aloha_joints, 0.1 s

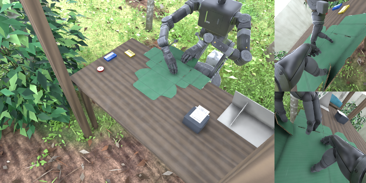R joints 84 13 -67 51 95 -66 -35, 635 -4 816, -12 11 -99, 40 92 5, 96, tips 16 -13 122, 21 106 124, 4 107 126, -13 107 122, -28 103 103. L joints 73 33 -59 113 43 -80 44, 535 58 871, 12 -6 -99, -91 40 -14, 65, tips 16 -8 124, 21 -88 126, 4 -88 125, -12 -89 122, -28 -90 109. Torso joints 186. Base. Camera 1652 581 1898, -46 -44 -77, -69 73 -1
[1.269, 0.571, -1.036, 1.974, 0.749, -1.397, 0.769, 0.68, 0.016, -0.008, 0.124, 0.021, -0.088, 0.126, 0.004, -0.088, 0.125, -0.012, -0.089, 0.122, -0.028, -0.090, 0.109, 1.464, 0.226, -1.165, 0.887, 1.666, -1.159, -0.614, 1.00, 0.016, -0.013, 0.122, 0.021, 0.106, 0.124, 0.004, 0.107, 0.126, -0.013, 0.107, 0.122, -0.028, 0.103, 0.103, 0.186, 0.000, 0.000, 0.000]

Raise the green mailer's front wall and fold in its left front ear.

[1.270, 0.646, -0.971, 2.031, 0.778, -1.296, 0.702, 0.71, 0.017, -0.006, 0.124, 0.021, -0.088, 0.126, 0.004, -0.088, 0.125, -0.012, -0.089, 0.122, -0.028, -0.090, 0.109, 1.444, 0.217, -1.171, 0.865, 1.667, -1.157, -0.633, 0.93, 0.013, -0.007, 0.123, 0.021, 0.106, 0.125, 0.004, 0.100, 0.128, -0.013, 0.106, 0.122, -0.028, 0.104, 0.103, 0.186, 0.000, 0.000, 0.000]
